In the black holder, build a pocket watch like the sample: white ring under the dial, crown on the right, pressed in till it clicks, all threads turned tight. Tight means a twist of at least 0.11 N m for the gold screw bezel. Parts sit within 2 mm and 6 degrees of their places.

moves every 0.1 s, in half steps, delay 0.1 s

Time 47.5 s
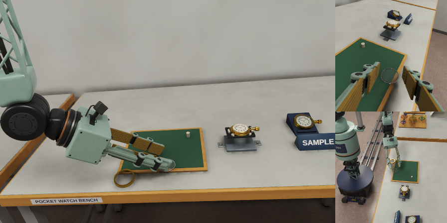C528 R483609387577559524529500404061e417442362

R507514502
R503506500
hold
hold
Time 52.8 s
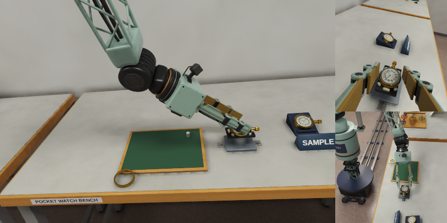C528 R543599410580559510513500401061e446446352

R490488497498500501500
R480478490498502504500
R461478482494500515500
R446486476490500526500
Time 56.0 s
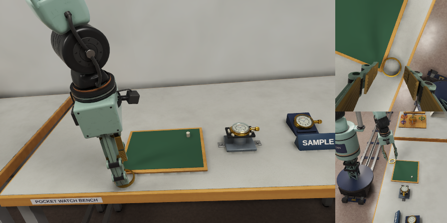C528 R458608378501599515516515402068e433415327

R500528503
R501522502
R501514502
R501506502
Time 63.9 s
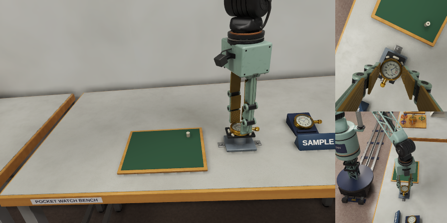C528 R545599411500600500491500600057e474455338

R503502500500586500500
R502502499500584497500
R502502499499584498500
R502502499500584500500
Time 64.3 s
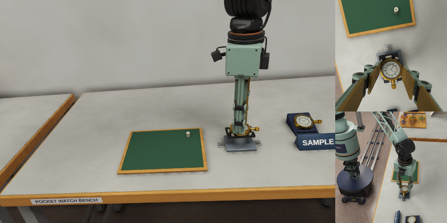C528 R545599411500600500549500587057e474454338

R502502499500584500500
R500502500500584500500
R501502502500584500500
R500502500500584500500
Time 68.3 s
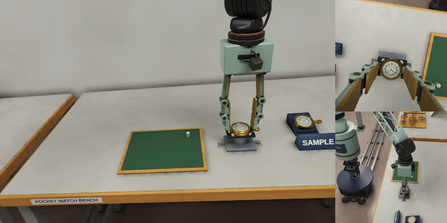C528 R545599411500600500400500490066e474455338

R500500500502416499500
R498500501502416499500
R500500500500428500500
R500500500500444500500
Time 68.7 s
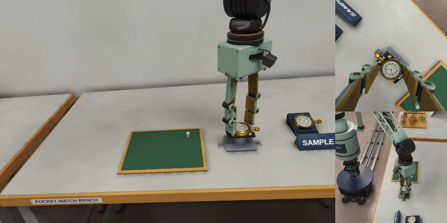C528 R545599411500600500424500435066e474455338

R500502500500466500500
R499500498500486500500
hold
R500500500500500500488
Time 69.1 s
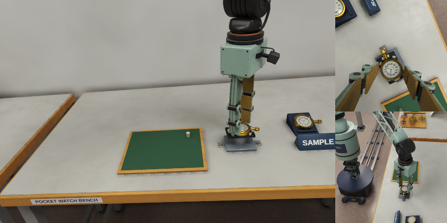C528 R545599411500600500439500420066e474455338

hold
hold
hold
hold
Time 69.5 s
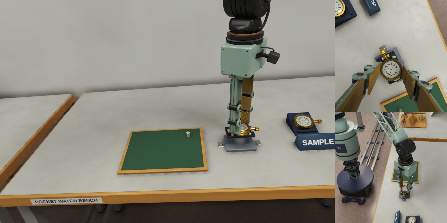C528 R545599411500600500439500420057e474455338

R500502500500502500496
hold
R500502500500500500500
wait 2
R500502500500520500500
R500504500500548500500
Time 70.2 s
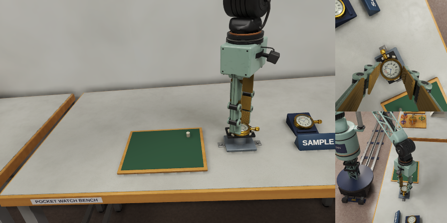C528 R545599411500600500438500421057e474455338

R500504500500568500500
R500504500500578500500
R500504500500584500500
R500504500500586500500
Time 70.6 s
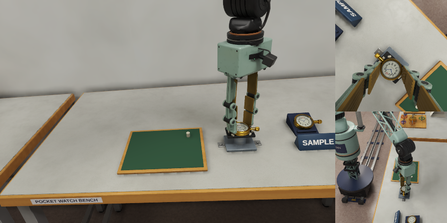C528 R545599411500600500408500460057e474455338

R500504500500586500500
R500504500500586500500
R500504500500586500500
R500504500500584500500
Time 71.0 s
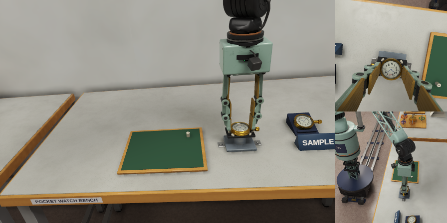C528 R545599411500600500402500521057e474455338

R500504500500586500500
R500504500500586500500
R500504500500586500500
R500504500500584500500
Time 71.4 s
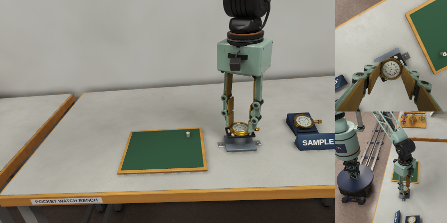C528 R545599411500600500432500574057e474455338

R500504500500584500500
R500504500500586500500
R500504500500586500500
R500504500500586500500
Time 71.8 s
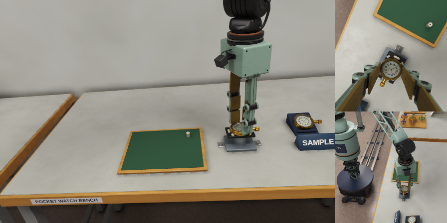C528 R545599410500600500487500599057e474455338

R500504500500586500500
R500504500500584500500
R500504500500584500500
R500504500500586500500
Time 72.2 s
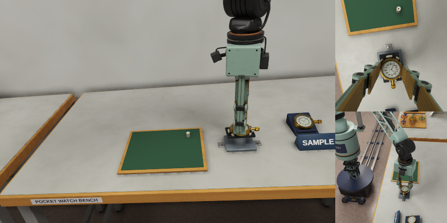C528 R545599410500600500546500589057e474455338

R500504500500586500500
R500504500500586500500
R500504500500586500500
R500504500500586500500
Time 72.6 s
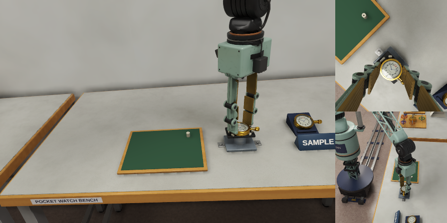C528 R545599410500600500589500546057e474455338

R500504500500584500500
R501504502500586500500
R501504502500586500500
R501504502500578500500
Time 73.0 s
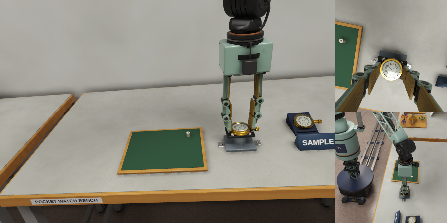C528 R545599410500600499599500486057e474455338

R501504502502570499510
R501504502502548499509
hold
R501504502500504500500
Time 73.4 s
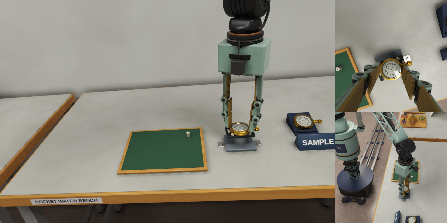C528 R545599410500600500585500447061e474455338

hold
R499498498500476500500
R500498500500442500500
R500498500500420500500
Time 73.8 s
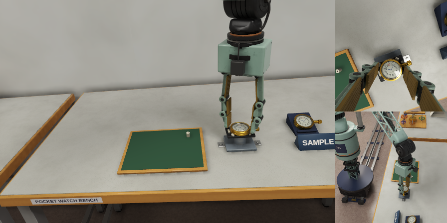C528 R545600410500600500590500456066e474455338

R500498500500414500500
R500500500500414500500
R500500500501414502500
R500500500501414502500
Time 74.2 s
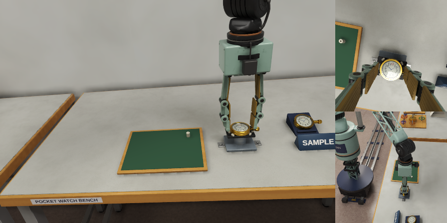C528 R545599410500600500599500517066e474455338

R502500499500416500500
R500500500500416500500
R500500500500414500500
R500500500500414500500
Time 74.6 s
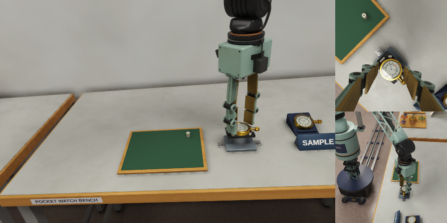C528 R545599410500600500570500571066e474455338

R500500500500416500500
R500502503500416500500
R501500502500416500500
R500500500500414500500
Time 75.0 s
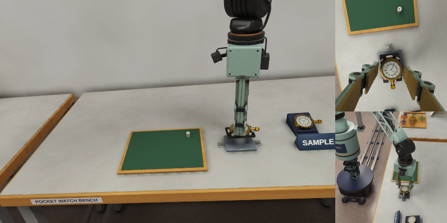C528 R545599411500600500516500599066e474455338

R500500500500414500500
R500500500500414500500
R500500500500416500500
R500500500500416500500
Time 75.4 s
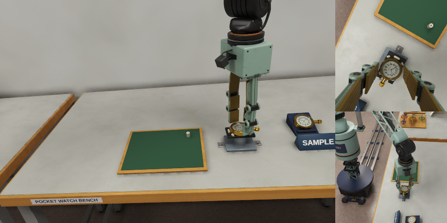C528 R545599411500600500455500589066e474455338

R500500500500416500500
R500500500500422500500
R500502500500438500500
R500502500500458500500
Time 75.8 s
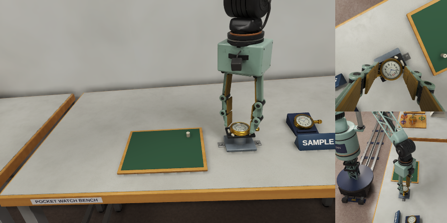C528 R545599411500600500414500550066e474455338

hold
R500500500500496500500
hold
R500500500500500500485
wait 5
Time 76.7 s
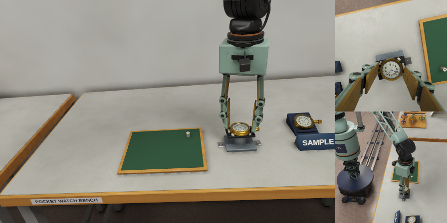C528 R545600411500600500408500538066e474455338

hold
hold
hold
hold
R500502500500512500492
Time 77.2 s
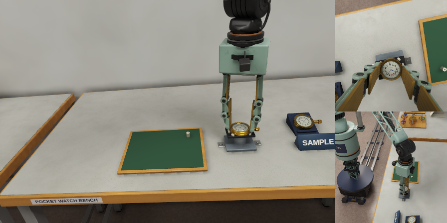C528 R545599411500600500408500538057e474455338

R500502500500538500500
R500502500500564500500
R500502500500578500500
R500502500500582500500
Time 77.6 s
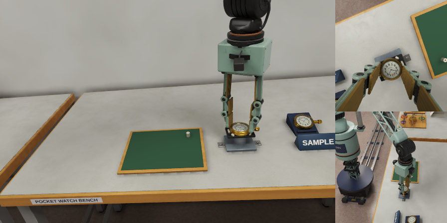C528 R545599411500600500424500565056e474455338

R500504500500584500500
R500504500500584500500
R500504500500584500500
R500504500500586500500
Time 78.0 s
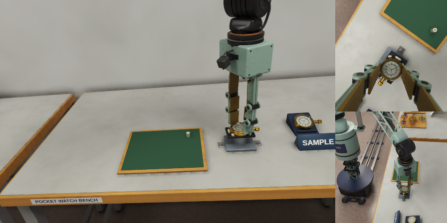C528 R545599410500600500474500597056e474455338

R500504500500586500500
R500504500500584500500
R500504500500584500500
R500504500500586500500
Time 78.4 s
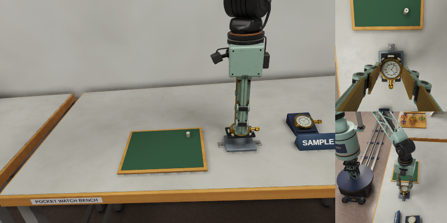C528 R545599410500600500534500594056e474455338

R500504500500586500500
R500504500500584500500
R500504500500584500500
R500504500500578500500
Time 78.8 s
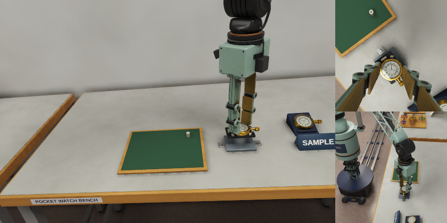C528 R545599410500600500581500558057e474455338

R500504500500570500490
R500504500500544500500
hold
R501504502500506500500
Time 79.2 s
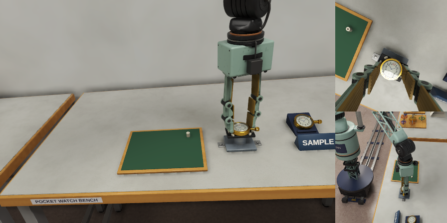C528 R545599410500600500597500523057e474455338

hold
hold
hold
R501504502500518500500
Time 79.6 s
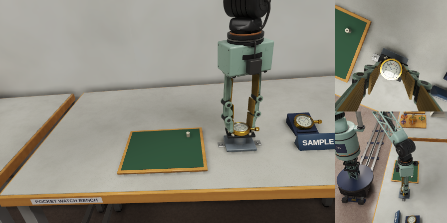C528 R545599410500600500597500523057e474455338

R501504502500534500500
R500504500500540500500
R502504499500536500500
R502504499500522500500
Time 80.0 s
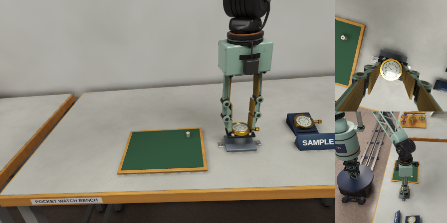C528 R545599410500600500600500502057e474455338

hold
hold
R501504502500504500510
R501504502500504500508
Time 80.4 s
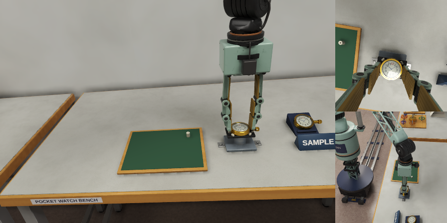C528 R545599410500600500600500498057e474455338

hold
hold
R500496500500502500504
R499482498
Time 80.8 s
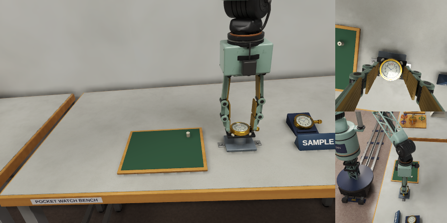C528 R545600410500600499600500496065e474455338

R498462497502500499514
R490438490505500496500
R482424481508500494513
R470424468511500491500
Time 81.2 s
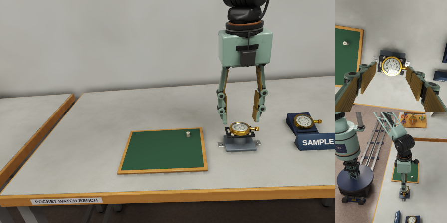C528 R543589409502600503600498496088e470445333

R461432459511500489509
R460444458511500489500
R463452463510500490504
R475468471508500494500
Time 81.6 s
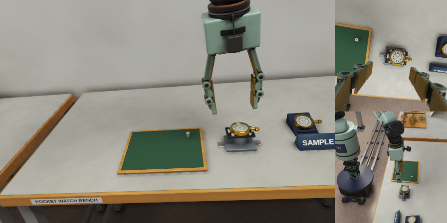C528 R535576400512599512599489495100e458425321

R481480482505500496500
R491490492
hold
hold
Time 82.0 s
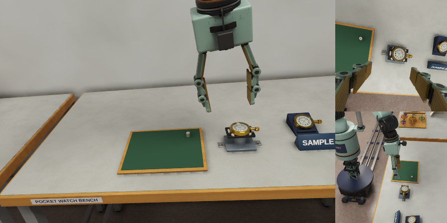C528 R533573398514598515599487495100e454420317

hold
hold
hold
hold
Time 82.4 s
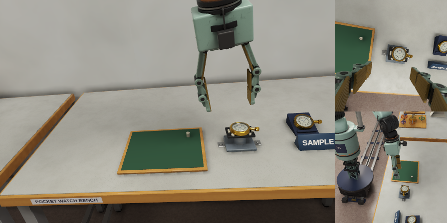C528 R533573398513598514599487495100e455421318

hold
hold
hold
hold
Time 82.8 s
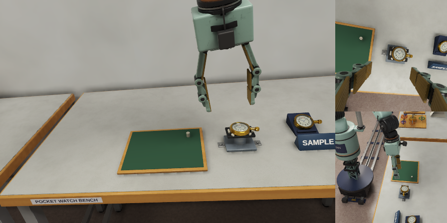C528 R533573398513598514599487495100e455421318

hold
hold
hold
hold
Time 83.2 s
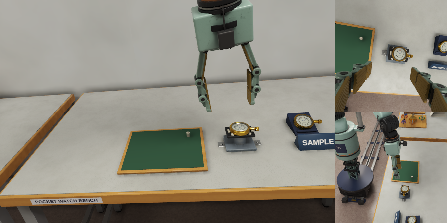C528 R533573398513598514599487495100e455421318

done
